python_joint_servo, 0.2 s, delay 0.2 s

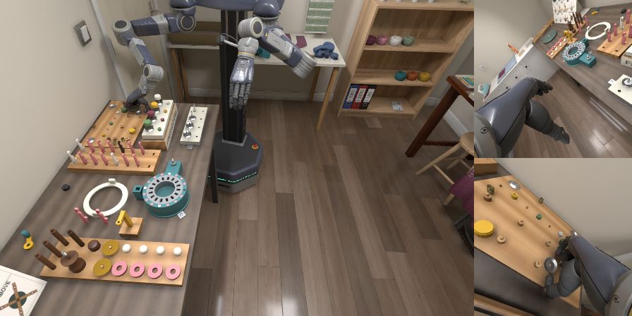R joints 48 84 -108 95 52 -95 128, 486 -321 867, 0 0 -100, 25 -97 0, 29, tips 16 16 107, 16 78 107, 6 43 74, -10 40 66, -21 39 59. L joints 41 82 -56 94 56 -97 38, 559 204 1097, 0 0 -100, -100 0 0, 96, tips 15 12 123, 21 -106 124, 4 -106 125, -13 -107 122, -28 -104 102. Torso joints 567. Base. Camera 1361 421 1629, -67 -18 -72, -27 96 1
right.servo_j([0.836, 1.463, -1.883, 1.652, 0.909, -1.658, 2.234])
right.gripper.move(0.029)
right.move_thumb(0.016, 0.016, 0.107)
right.move_index(0.016, 0.078, 0.107)
right.move_middle(0.006, 0.043, 0.074)
right.move_ring(-0.010, 0.040, 0.066)
right.move_little(-0.021, 0.039, 0.059)
left.servo_j([0.713, 1.432, -0.976, 1.634, 0.977, -1.688, 0.669])
left.gripper.move(0.096)
left.move_thumb(0.015, 0.012, 0.123)
left.move_index(0.021, -0.106, 0.124)
left.move_middle(0.004, -0.106, 0.125)
left.move_ring(-0.013, -0.107, 0.122)
left.move_little(-0.028, -0.104, 0.102)
torso.move(0.567)
base.move(0.000, 0.000, 0.000)

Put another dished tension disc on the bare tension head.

right.servo_j([0.829, 1.457, -1.910, 1.640, 0.903, -1.635, 2.249])
right.gripper.move(0.030)
right.move_index(0.016, 0.078, 0.108)
right.move_middle(0.006, 0.043, 0.073)
right.move_ring(-0.010, 0.040, 0.065)
right.move_little(-0.022, 0.039, 0.059)
